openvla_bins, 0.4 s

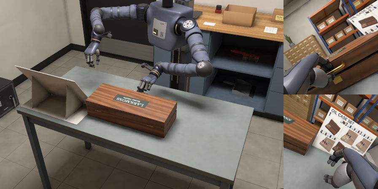R -297 -192 1928, 11 88 47, -55 44 -71, 30, tips 15 24 125, 24 70 125, 6 69 125, -10 41 66, -21 39 60. L -9 -5 1797, -38 92 3, 34 11 93, 0, tips 16 -44 122, 23 -55 124, 6 -51 123, -10 -43 56, -22 -42 51. Base. Camera 1885, -1 -83 -56

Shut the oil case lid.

128 128 128 128 128 128 79 128 128 128 128 128 128 128 128 128 128 128 128 128 128 128 128 131 129 128 128 128 0 128 128 128 128 128 128 128 128 128 128 128 128 128 128 128 128 128 128
